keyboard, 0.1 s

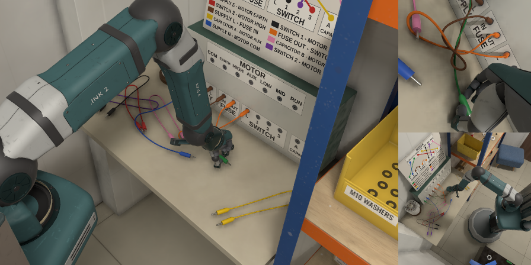R 82 920 836, 19 98 -9, 44 0 90, 6, tips 17 30 106, 18 59 108, 6 43 74. Base. Camera 1717, 1 70 72, 100 -1 0

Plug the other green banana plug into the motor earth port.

> x6 thumb 1 5 -1 index 1 -4 -1 middle 0 0 -3
